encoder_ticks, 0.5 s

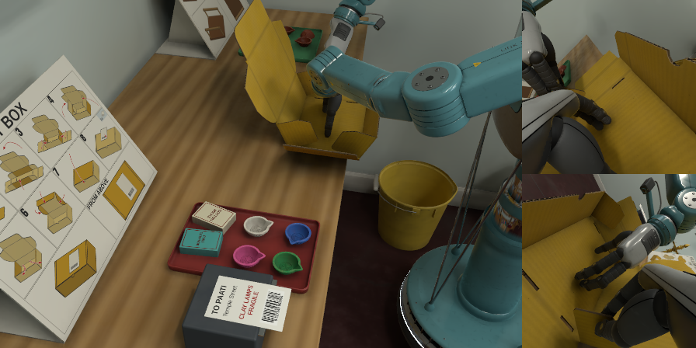R joints 60 39 -68 91 76 -46 -52, 545 -119 70, 37 0 -93, 7 100 3, 0, tips 14 41 124, 17 53 126, 6 45 63. L joints 68 17 -82 67 91 -50 -47, 509 0 16, 1 -1 -100, -7 100 -1, 85, tips 15 3 124, 21 -96 125, 4 -99 125. Torso joints 316. Base. Camera 443 1048 700, 17 -75 -64, -98 -22 0
2736,2490,1280,3080,2910,1519,1454,0,14,41,124,17,53,126,6,45,63,2820,2238,1119,2812,3085,1482,1509,85,15,3,124,21,-96,125,4,-99,125,316,0,0,2048

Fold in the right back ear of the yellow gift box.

2697,2512,1268,3129,2849,1554,1493,0,17,54,119,19,38,120,6,45,63,2846,2252,1119,2852,3071,1452,1560,86,15,3,124,21,-97,126,3,-99,126,316,0,0,2048
